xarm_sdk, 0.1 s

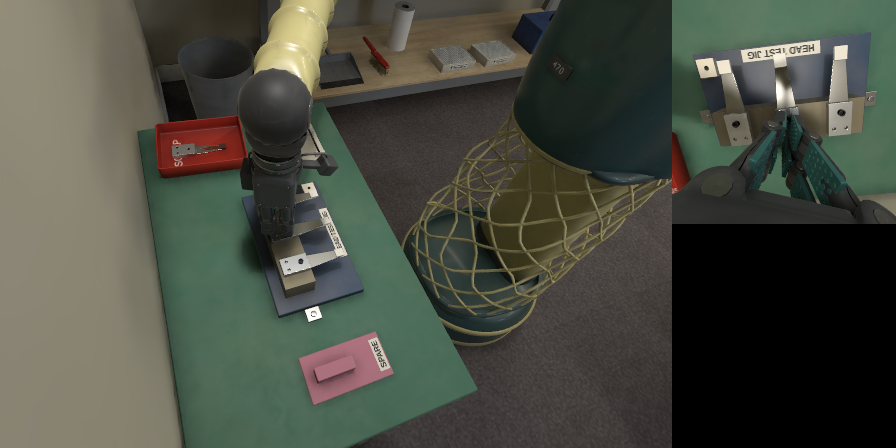R 814 158 73, 0 0 -100, 34 94 0, 7. Camera 890 523 605, -26 -52 -81, -95 30 11
arm.set_servo_cartesian([813.9, 158.4, 73.3, 179.8, 0.0, 160.1])
arm.set_gripper_position(54)

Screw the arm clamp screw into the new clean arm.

arm.set_servo_cartesian([807.8, 153.9, 73.0, 179.8, 0.0, 134.6])
arm.set_gripper_position(48)
